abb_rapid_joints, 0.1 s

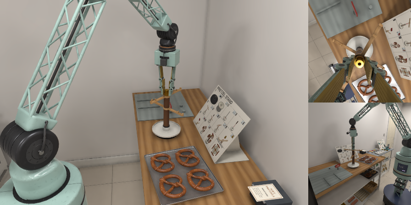R joints 47 33 99 0 49 165, 552 -567 293, 0 0 -100, -53 -85 0, 31. Torso joints 155. Base. Camera -647 -336 862, 88 -11 -47, -14 -99 -2
MoveAbsJ [47.4,32.5,98.6,0.0,48.9,164.6], vmax, fine, tool0;
g_MoveTo 31.2;
Set_torso [154.7];
Set_base [0.0,0.0,0.0];

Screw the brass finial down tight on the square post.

MoveAbsJ [47.3,32.5,98.7,0.0,48.9,166.1], vmax, fine, tool0;
g_MoveTo 27.4;
Set_base [0.1,0.0,0.0];
